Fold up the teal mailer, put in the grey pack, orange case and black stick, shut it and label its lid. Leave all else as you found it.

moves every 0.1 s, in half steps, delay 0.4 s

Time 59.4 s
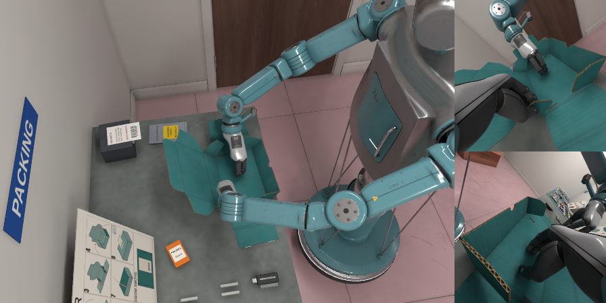C557 R503799434495600498520499402033t516526623i521573624m504575625e553738498 L496788392503600502533501406000t516460624i526450624m505445624e566724355

R500474509
R500428509e489480537
R496392503t500496501i500501501e481466540
R497392510499502497500m500501500
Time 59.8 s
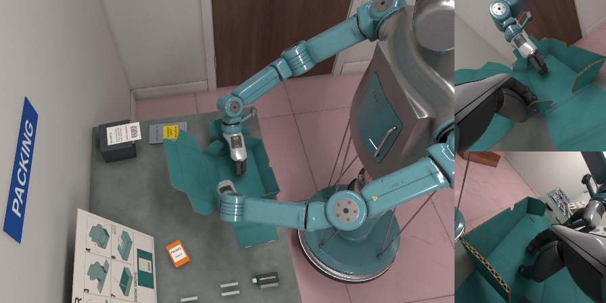C557 R503799434495600499520500402035t516524623i521574624m504575625e552738498 L496788392503600502533501406000t516460624i526450624m505445624e566724356

R493410535497512489500 L503516499
R487434563493522483500t500499500i500501500m500501500 Lt502477490i494513493m500507497
R482456581492528477500
R480470587492528477500t500499500m500501500
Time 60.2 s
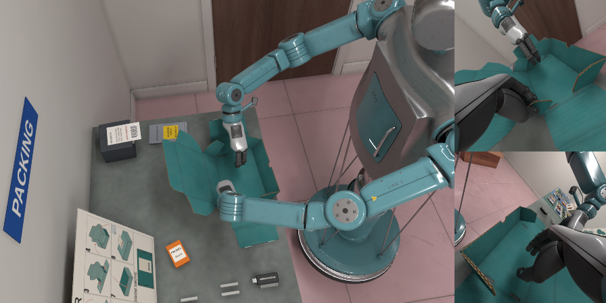C557 R503781436495600499519500402042t515518625i521576626m504575625e549733506 L495788392503600502533501406000t517460624i526450624m505446624e566724356

R482478588493528476500
R482480588493530476500t500498500i500501500m500502500
R483482582490530476500
R486486577490528476500i500501500
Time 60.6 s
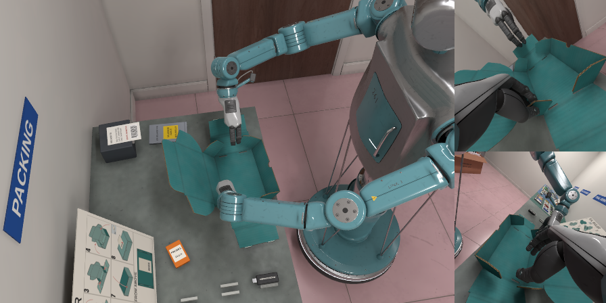C557 R500769453510599493498493400044t515517625i521576626m504576625e550730517 L495788392503600502533501406000t517460624i525450624m505446624e566723356

R490494565488528475500i500501500
R494502554487528477500t500499500i500501500m500501500
R497510544486528479500i500501500 Lt503477490i495515493
R500512538486528479500t500499500i500502500m500501500
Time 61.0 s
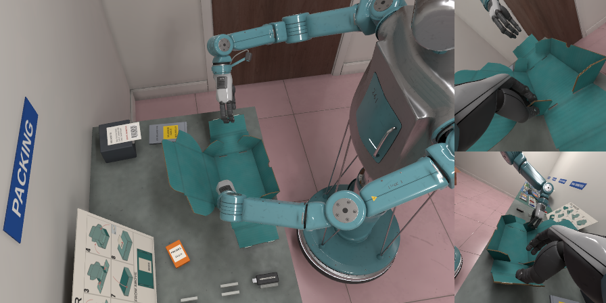C557 R498765468524596484478489403046t515516625i521577626m504578625e553728526 L495788393503600502533501406000t517460624i525450624m505446624e566723356

R503514533485528478500i500501500 Li497514493
R502516530485528478500t500499500i500501500m500501500 Lt507478490i503512495
R503522529484526480500t500499500
R504528527484526480500t500498500i500501500m500501500
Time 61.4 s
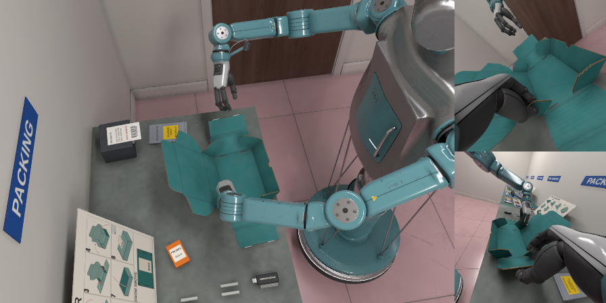C557 R497766478534589468456485411048t515515625i521578626m504579625e558729531 L496788393503600502533501406000t514460623i517448624m505445624e566723356

R504548522485524481500 Lt505479490i499515493m500508496
R504568514486520483500e515522492
R504586493491512491500e505524478
R505588473e498526465
